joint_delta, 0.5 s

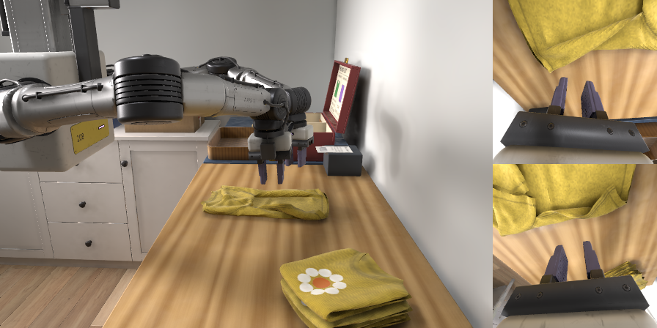R joints 102 27 -107 92 96 -77 -21, 572 -115 119, 7 -1 -100, 99 -12 7, 29. L joints 96 18 -105 71 98 -77 -63, 638 91 95, 6 -2 -100, -91 42 -6, 26. Torso joints 334. Base. Camera 575 -971 427, -7 95 -31, 100 7 -1

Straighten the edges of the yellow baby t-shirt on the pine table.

R505516489507514502487500 L454444516361498487220500 B500500500
